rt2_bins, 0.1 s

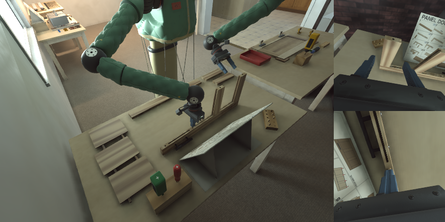R 722 -377 86, 0 0 -100, -100 -2 0, 0. L 622 -4 241, 85 2 -53, 2 -100 0, 71. Base. Camera 1168 -803 782, -62 37 -69, 57 82 -7

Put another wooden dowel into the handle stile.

0 128 128 126 128 128 128 255 128 128 128 128 128 128 91 128 128 128
